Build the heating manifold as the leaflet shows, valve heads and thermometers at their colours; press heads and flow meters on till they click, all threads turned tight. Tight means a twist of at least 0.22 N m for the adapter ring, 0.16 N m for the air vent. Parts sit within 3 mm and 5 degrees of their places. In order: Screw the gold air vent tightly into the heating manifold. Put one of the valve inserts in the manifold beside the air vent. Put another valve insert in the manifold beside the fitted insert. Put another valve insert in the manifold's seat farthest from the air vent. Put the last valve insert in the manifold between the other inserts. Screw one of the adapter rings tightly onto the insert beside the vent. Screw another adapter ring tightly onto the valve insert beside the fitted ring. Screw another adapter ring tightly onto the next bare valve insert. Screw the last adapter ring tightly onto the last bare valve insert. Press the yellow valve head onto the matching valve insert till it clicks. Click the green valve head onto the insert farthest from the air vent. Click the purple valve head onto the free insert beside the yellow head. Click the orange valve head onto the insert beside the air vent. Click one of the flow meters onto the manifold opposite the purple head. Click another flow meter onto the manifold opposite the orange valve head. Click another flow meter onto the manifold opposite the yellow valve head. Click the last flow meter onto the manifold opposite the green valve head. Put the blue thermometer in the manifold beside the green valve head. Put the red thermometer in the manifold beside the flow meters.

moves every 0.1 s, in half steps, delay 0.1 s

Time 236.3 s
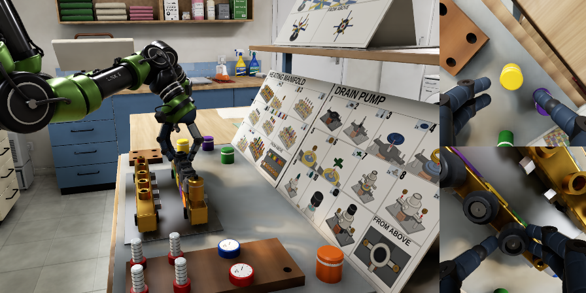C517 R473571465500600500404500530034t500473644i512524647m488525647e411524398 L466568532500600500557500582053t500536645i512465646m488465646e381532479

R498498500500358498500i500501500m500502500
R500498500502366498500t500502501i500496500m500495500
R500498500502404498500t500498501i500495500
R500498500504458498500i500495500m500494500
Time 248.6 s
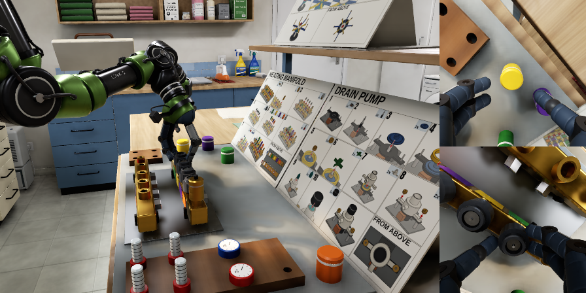C517 R473572465500600500417500556034t500473645i512524646m488525646e413522401 L466568532500600500557500582053t500536645i512465646m488465646e381532479

R498500498500376500500
R500498498502362498500
R500498498502358498500
R500498500502366498500t500502501i500496500m500497501
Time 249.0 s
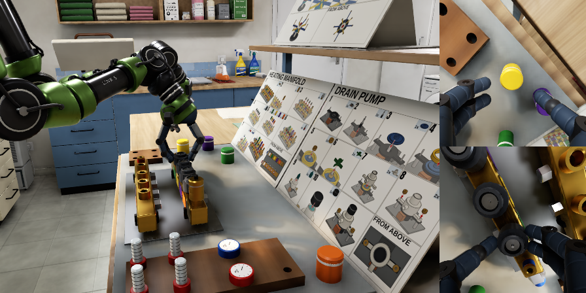C517 R472572465499600499400499500034t500473645i512524646m488525646e409527393 L466568532500600500557500582053t500536645i512465646m488465646e381532479

R500498500502406498500t500498501m500496501
R500498500502458498500i500495500
R500498498502530500500t500501500i500499500m500499500
R500498496502588500500t500510498i500493498m500494498
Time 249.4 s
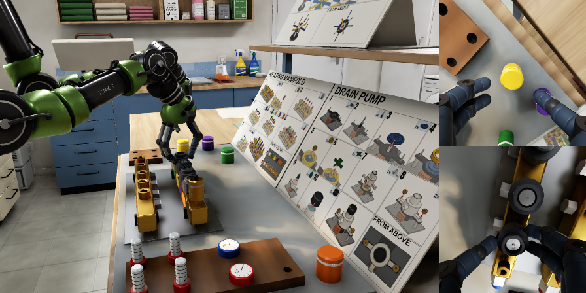C517 R473572465500600499418500443034t500472645i512523647m488523647e407529387 L466568532500600500557500582053t500536645i512465646m488465646e381532479

R500498498502626500500t500518494i500487495m500487495
R500500498500640498500t500522491i500482493m500482493
R500498498498644498500t500521492i500483494m500483494
R498496496498636498500t500516495i500487496m500487496
